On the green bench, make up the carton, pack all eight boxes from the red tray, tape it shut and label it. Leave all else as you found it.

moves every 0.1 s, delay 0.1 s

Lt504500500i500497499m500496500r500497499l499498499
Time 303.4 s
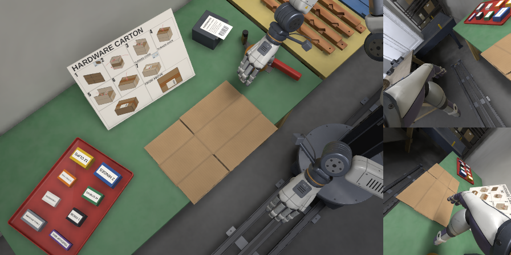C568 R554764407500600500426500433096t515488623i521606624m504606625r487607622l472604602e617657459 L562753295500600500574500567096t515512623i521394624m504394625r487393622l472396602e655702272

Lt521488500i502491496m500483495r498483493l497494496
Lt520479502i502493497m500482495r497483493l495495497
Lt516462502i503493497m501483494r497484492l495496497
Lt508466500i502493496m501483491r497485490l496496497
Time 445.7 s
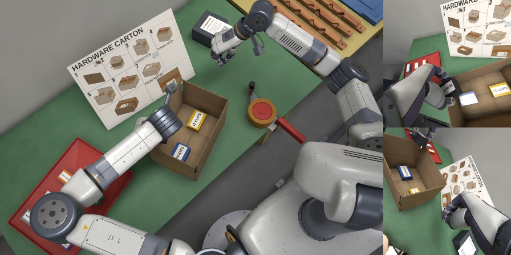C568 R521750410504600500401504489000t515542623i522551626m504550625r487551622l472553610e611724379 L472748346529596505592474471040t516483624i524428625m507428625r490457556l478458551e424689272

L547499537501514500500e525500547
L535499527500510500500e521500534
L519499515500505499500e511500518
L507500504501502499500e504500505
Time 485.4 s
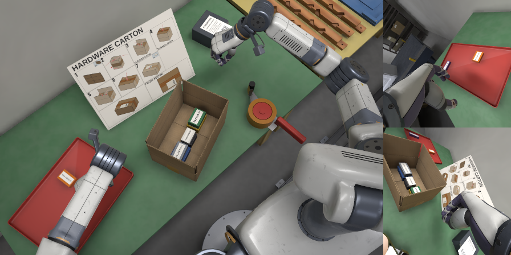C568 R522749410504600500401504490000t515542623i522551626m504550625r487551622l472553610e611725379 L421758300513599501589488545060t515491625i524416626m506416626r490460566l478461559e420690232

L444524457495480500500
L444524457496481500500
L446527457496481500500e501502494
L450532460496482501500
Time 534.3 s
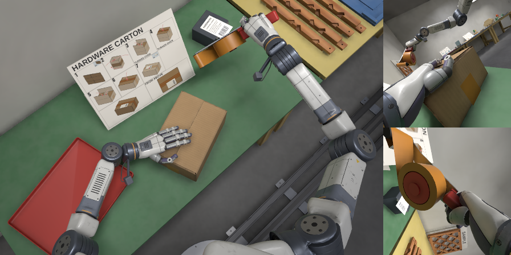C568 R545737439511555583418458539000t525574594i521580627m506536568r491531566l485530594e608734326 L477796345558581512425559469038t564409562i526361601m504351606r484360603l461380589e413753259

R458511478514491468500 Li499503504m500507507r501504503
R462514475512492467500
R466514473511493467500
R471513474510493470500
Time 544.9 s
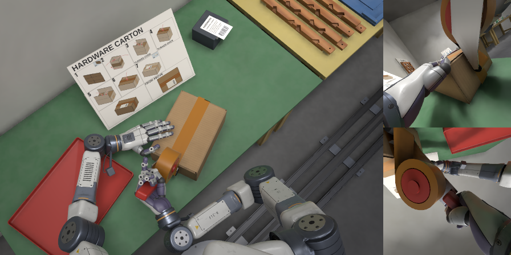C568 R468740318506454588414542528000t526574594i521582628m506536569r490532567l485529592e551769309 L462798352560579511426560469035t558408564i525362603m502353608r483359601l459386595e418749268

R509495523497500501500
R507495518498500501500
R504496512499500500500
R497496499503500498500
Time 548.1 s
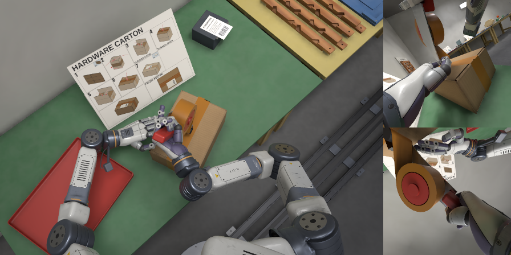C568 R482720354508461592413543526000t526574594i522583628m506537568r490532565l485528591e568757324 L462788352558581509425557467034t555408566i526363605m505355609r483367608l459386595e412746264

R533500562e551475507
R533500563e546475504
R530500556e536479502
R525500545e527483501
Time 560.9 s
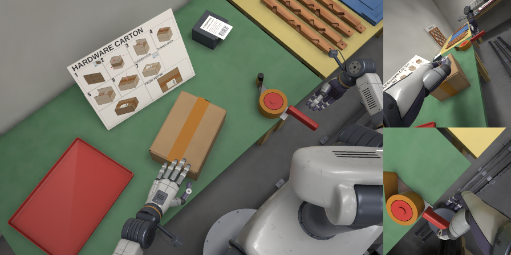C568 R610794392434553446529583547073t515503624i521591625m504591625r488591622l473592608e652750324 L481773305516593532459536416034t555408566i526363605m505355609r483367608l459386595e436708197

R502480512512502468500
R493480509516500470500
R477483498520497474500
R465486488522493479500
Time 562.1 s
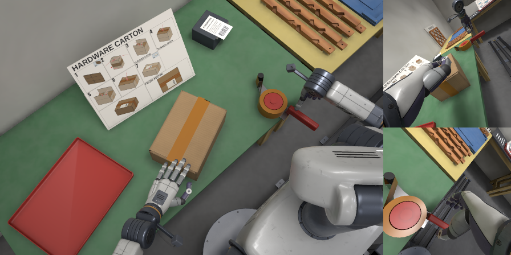C568 R598784390483597480562526574075t515502624i521592625m504592626r488592622l472594608e658741332 L481773305516593532459536416034t555408566i526363605m505355609r483367608l459386595e436708197

R496521495500501500500
R495527493t500511500i500488500m500488500r500489500l500487501
R495528493t500510500i500488500m500488500r500488500l500490500
R495528493500501500500t500510500i500488500m500487500r500488500l500490500
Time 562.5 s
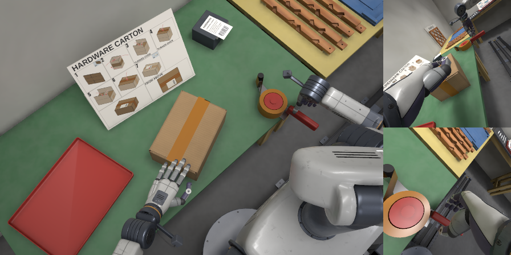C568 R596791388483597480562526574053t515513624i521580625m504580626r488581622l472582610e657743330 L481773305516593532459536416034t555408566i526363605m505355609r483367608l459386595e436708197

R495525494t500509500i500488500m500487500r500488500l500489500e496506495
R497514496t500510500i500489500m500489500r500488500l500489500
Rt500510500i500495500m500494500r500494500l500495500
R500501499t500507500m500499499r500495499l500495500
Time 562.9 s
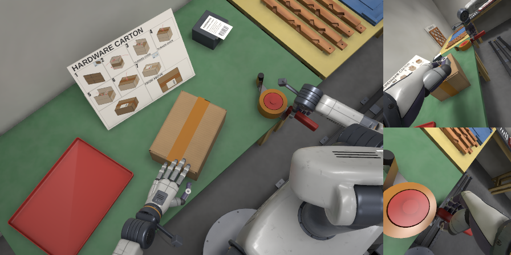C568 R595801386483597480563526573025t515525625i521565626m504564626r488565622l472567610e655746328 L481773305516593532459536416034t555408566i526363605m505355609r483367608l459386595e436708197

Rt501506498i500496499m500498499r500495499l500495500
R500500500t502520492i500488496m500494497
Rt504532485i499481492m500489495
Rt504533485i499481492r500495498
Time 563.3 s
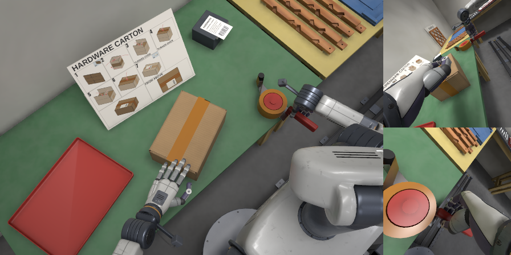C568 R595801386483597480563526573019t515529624i521563625m504563625r488561622l472562610e655746328 L481773305516593532459536416034t555408566i526363605m505355609r483367608l459386595e436708197

Rt504536483i499478491m501487495r500494498l500497500
Rt504536483
Rt504535484m501488496r501495499
Rt503533486i501480493m500489496
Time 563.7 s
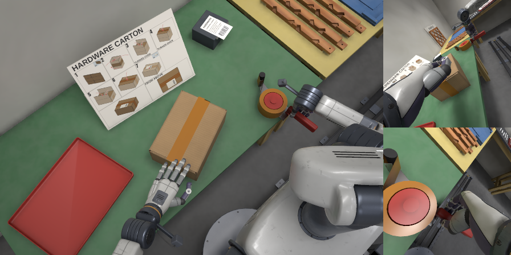C568 R594801386484597480563526573017t515530624i519562625m504562625r487560621l472559610e655746328 L481773305516593532459536416034t555408566i526363605m505355609r483367608l459386595e436708197

Rt503529488i501483494m500490496r501496499
Rt502525490i501485495m500492497
Rt501520493i500488496m500493498r500497499
Rt500517495i500490497m500494499
Rt500515495i499491497m501495498r500498499
Rt499514496m501496498
Rt499513497i500492498
Rt500517495i500490497m500495498
R500500502t500522493i500488496m500494498
R498500514
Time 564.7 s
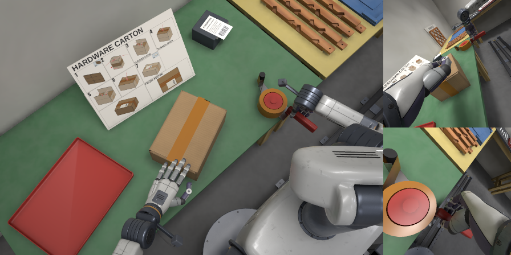C568 R595801386483597480563526573019t516528624i521562625m504561625r488559621l472559610e655746328 L481773305516593532459536416034t556408566i526363605m505355609r483367608l459386595e436708197

R495499528t500523492i499487496m500492498l500498500
R493499537500499500500
R493500538
R493500537t502521494i500489497m501493498
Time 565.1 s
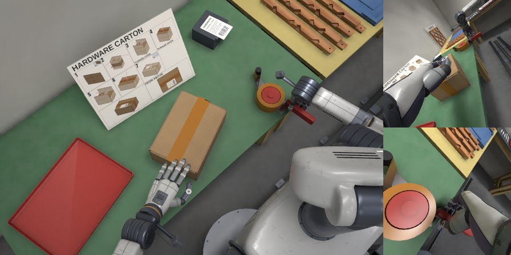C568 R593801395484597480563526574018t514528624i521561625m504561626r488560621l472557610e651747335 L481773305516593532459536416034t555408566i526363605m505355609r483367608l459386595e436708197

R493499537500499501500t501518495i500491497m501495498e486500526
R493500538t501516496i500493498r500498499
R493500538t501513497i500495499m500496499r500499500
R493500537500499500500t501510497i500497499m500498499
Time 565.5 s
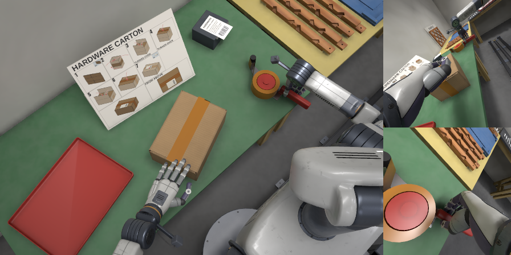C568 R590801411484597480561526575019t514527625i521560625m504560626r488560621l472557610e645748346 L481773305516593532459536416034t555408566i526363605m505355609r483367608l459386595e436708197

R493500537t501509498
R493500538501499500500t501508498i500498499
R493500538t502510498
R493500537t502515497i500496499
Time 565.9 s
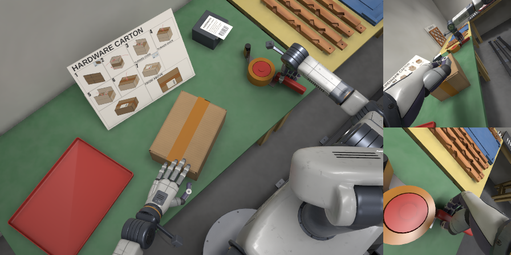C568 R587801427484597479560526576020t514526625i521560625m504561625r487560622l472557610e636748356 L481773305516593532459536416034t556408566i526363605m505355609r483367608l459386595e436708197

R494499533500500500500t503517496i500495498m500497499r500498499
R496499520
R499500508t502515496m500496499
R500500500501500500500i499493498
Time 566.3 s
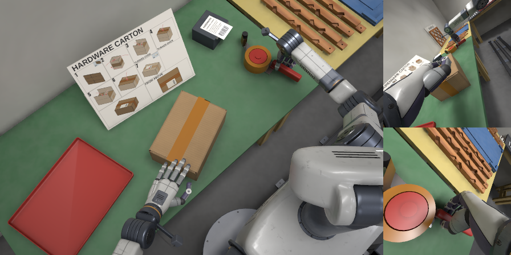C568 R585801439484596479560526576019t514527625i521561625m504561626r487560621l472557610e627747363 L481773305516593532459536416034t555408566i526363605m505355609r483367608l459386595e436708197

Rt501515496
hold
hold
hold
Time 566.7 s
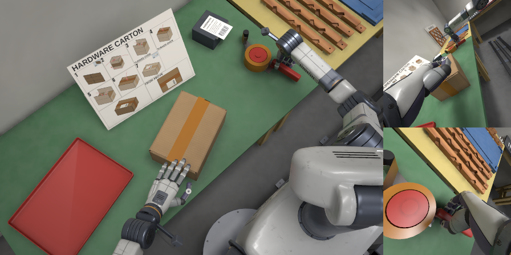C568 R585801440484597480560525576019t515527625i521561625m504561626r487560621l472557610e627747363 L481773305516593532459536416034t555408566i526363605m505355609r483367608l459386595e436708197

R501500499t501513496
hold
Ri500493498
Rt500514496
Rt500515496
hold
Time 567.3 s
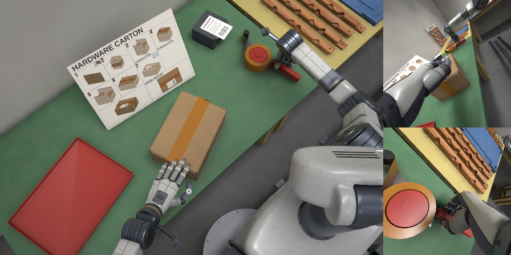C568 R585801440484597480560525576020t515526624i521561625m504561626r487560621l472557610e628747363 L481773305516593532459536416034t555408566i526363605m505355609r483367608l459386595e436708197

Rt500508498i500496499m500498499r500499500
Rt500499500i499500500m500499500r500499500
Rt500498500i500502500m500502500r500502500l500502500
Rt500496500i500504500m500505500r500505500l500505500
Rt500491500i500512500m500514500r500510500l500511500
Rt500480500i500522500m500519500r500522500l500524501
Rt500486500m500516500l500521500
Ri500511500m500511500r500513500
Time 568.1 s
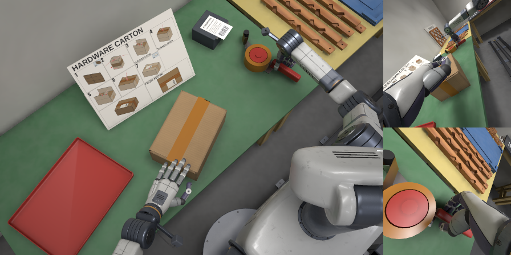C568 R585801440484597480560526576041t515517625i521573626m504573626r487570622l472569610e628747363 L481773305516593532459536416034t555408566i526363605m505355609r483367608l459386595e436708197

Rt500499500r500506500l501508498
hold
Rt500501500m500501499
hold
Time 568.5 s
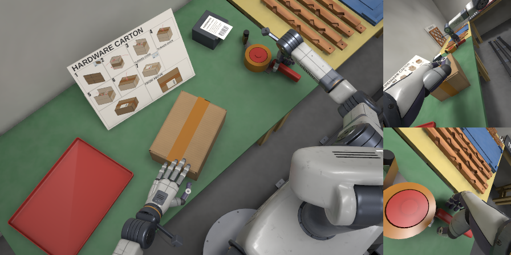C568 R585801440484597480560526576061t515509625i521584626m504584626r487584622l473585609e628747363 L481773305516593532459536416034t555408566i526363605m505355609r483367608l459386595e436708197

hold
hold
R501493502
R503479505
R505469507
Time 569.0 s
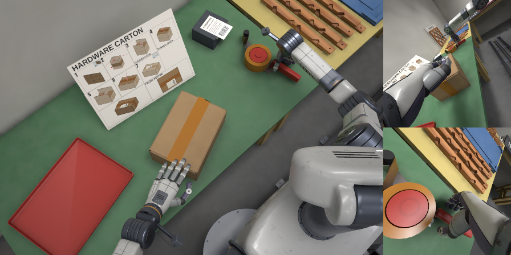C568 R585800440484597480560526576060t515509625i521584626m504584625r487585622l473586609e628747363 L481773305516593532459536416034t555408566i526363605m505355609r483367608l459386595e436708197

R506465507e507485510
R504473505
R502486503
hold
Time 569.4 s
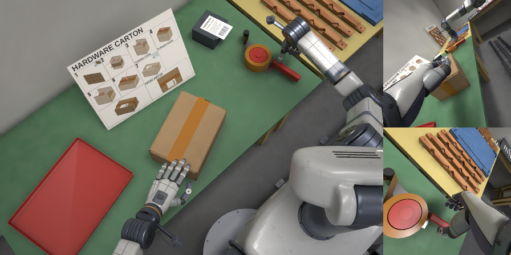C568 R587787443484597480560525576060t515509625i521584626m504584625r487585622l473586609e630742366 L481773305516593533459536416034t555408566i526363605m505355609r483367608l459386595e436708197

hold
hold
Rt500498500i500503500m500501500r500499500
Rt500491501i501511501m500507501r501484495l500493501
Rt500484500i502514500m501514501r502462478l504470495
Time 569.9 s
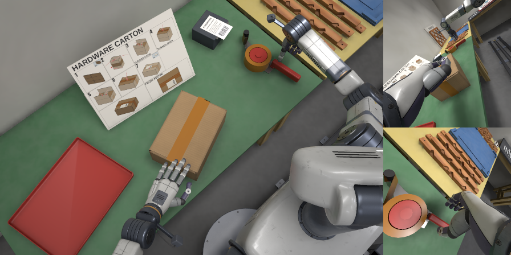C568 R587786443484597480560526576062t515509625i521586626m504585625r487584621l473586609e630741367 L481773305516593532459536416034t555408566i526363605m505355609r483367608l459386595e436708197

Rt500482498i503518498m502519500r502459458l507453473
Rt500487498m502515500r501472456l505461455
Rm501509499r501490469l502482459
Rr501498488l500499475
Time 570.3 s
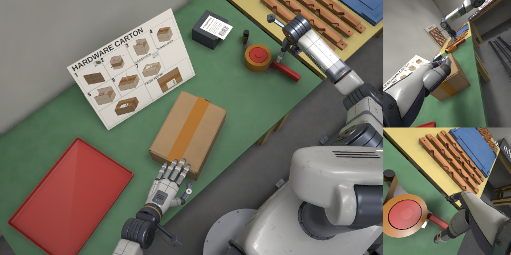C568 R587786443484597480560526576096t515489623i524605624m506605626r489540577l479538575e630741367 L481773305516593532459536416034t555408566i526363605m505355609r483367608l459386595e436708197

Rl500501494
R499498501501499500500t500505501i500492501m500494500r500501495l500501496
R492490504505492501500t500516501i500484501m500488500
R484481507511485502500m500488500
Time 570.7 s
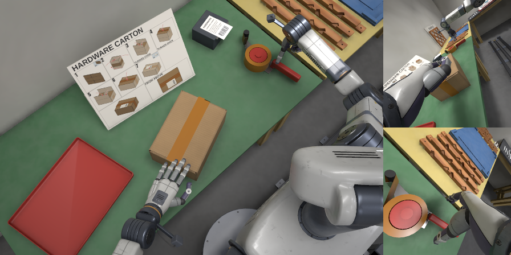C568 R587786443484597481558525577096t515491624i524601625m506603625r490540568l478539561e630741367 L481773305516593532459536416034t555408566i526363605m505355609r483367608l459386595e436708197

R477475509517478503500t500512500i500488500m500488500r500500499
R472475511520474504500t500512500i500488500m500488500
R470478512521473505500t500513500i500488500m500488500
R470482512521473505500t500507500i500495500m500488500
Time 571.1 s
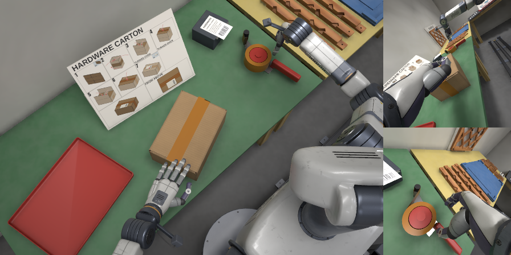C568 R577776448483599500529505596062t515508624i524583625m506587625r490540566l478539559e635740365 L481773305516593533459536416034t555408566i526363605m505355609r483367608l459386595e436708197

R471487513522472504500t500504500i500496500m500495500
R471491513522472504500t500503500m500495500
R471496513522472505500t500508499i499494499m500497499r500500499
R471500514521472505500t500502500i500499500m500498500r501500500
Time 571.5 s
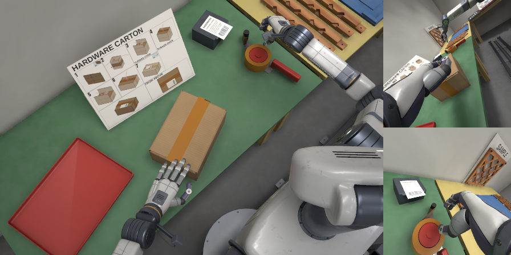C568 R564771454474594521489475596048t515515624i524578625m506579625r490540566l478539559e639739363 L481773305516593533459536416034t556408566i526363605m505355609r483367608l459386595e436708197

R471504514521472505500t501511499i500494500m500494499r500500499l501500499
R472507513521473505500t500498500i500502500m500500501r500500501l501500500
R478508511517478504500i500501500
R485508510513484503500l500500501
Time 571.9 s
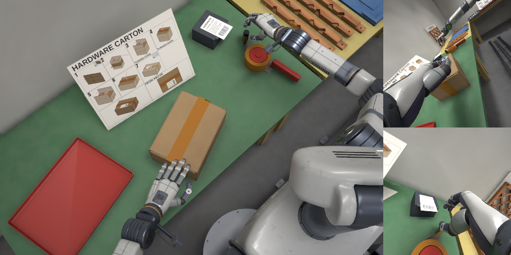C568 R551772460458584534457448574038t515522624i523575625m506575625r490540566l479539559e639734366 L481773305516593532459536416034t555408566i526363605m505355609r483367608l459386595e436708197

R488508509511487503500
R490508508510488503500
R489511510511486502500e478491518
R484517510513483502500r500500499e466506516
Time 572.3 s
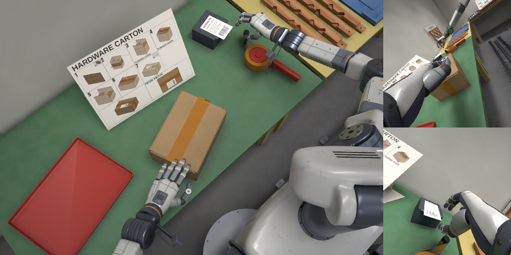C568 R546775463449577537448437558044t515517624i524576625m506577626r490540567l479539560e635723377 L481773305516593532459536416034t555408566i526363605m505355609r483367608l459386595e436708197

R484516506510485502500e467509512
R492507503505493501500
hold
hold
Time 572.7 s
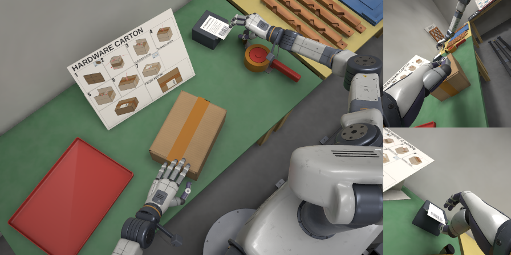C568 R540780466440571537440429538044t515517624i524576625m506577626r490540566l479539560e624725382 L481773305516593532459536416034t555408566i526363605m505355609r483367608l459386595e436708197

hold
R500500500500500500500
hold
hold
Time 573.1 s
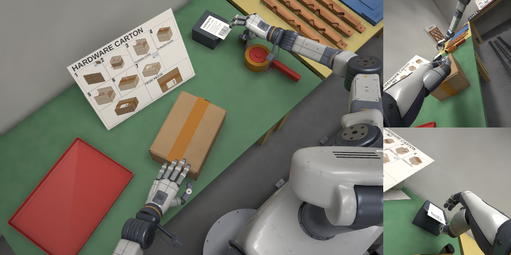C568 R540780466440571537440429538044t515517624i524576625m506577626r490540566l479539560e624725382 L481773305516593532459536416034t555408566i526363605m505355609r483367608l459386595e436708197

R500500500
R499501501t500505500i500495500m500494499
R493507503
R488513506
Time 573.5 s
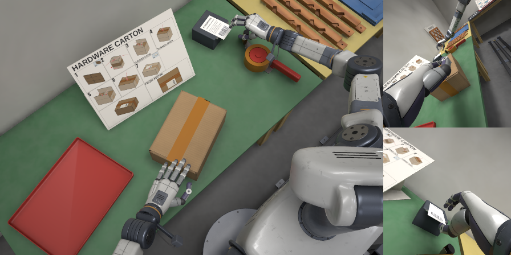C568 R540780466440571537440429538040t515519624i524574625m506574625r490540566l479539560e624725382 L481773305516593533459536416034t555408566i526363605m505355609r483367608l459386595e436708197

R484516508t500503500i500496500m500495500
R484516508t500503500i500496500
R485516507i500496500m500496500
R487513507t500503500i500496500m500496500
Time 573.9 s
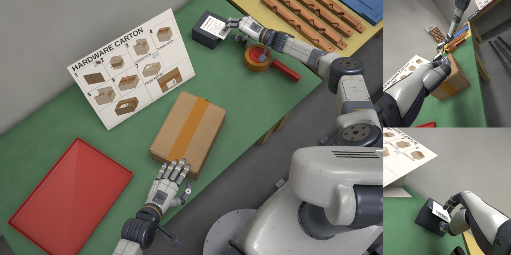C568 R534787469440571537440429538030t515523624i524569625m506568625r490540566l479539560e614729383 L481773305516593532459536416034t555408566i526363605m505355609r483367608l459386595e436708197

R492508504t500503500i500496500m500496500
R497503501500501500500t500503500i500496500m500496500
Rt500503500i500495500m500496500
Rt500504500i500495500m500496500
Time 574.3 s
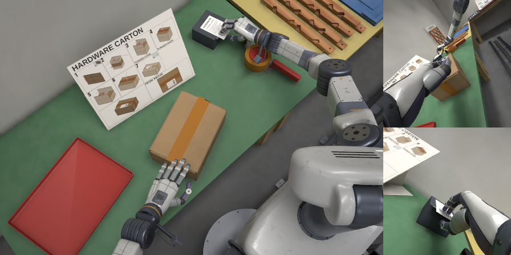C568 R531790471440571538440429538022t515526624i524564625m506564625r490540566l479539560e605732383 L481773305516593532459536416034t556408566i526363605m505355609r483367608l459386595e436708197

Ri500495500m500496500
Rt500504500i500495500m500496500
Rt500504500i500495500m500496500
Rt500504500i500495500m500501500
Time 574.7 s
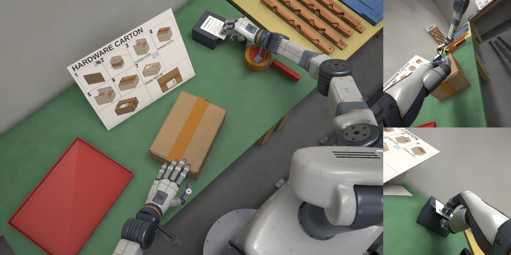C568 R531789471440571538440429538014t515530624i524559625m506560625r490540566l479539560e606732383 L481773305516593532459536416034t555408566i526363605m505355609r483367608l459386595e436708197

Rt500504500i500499500
Rt500504501
Rt500504500
Rt500505500
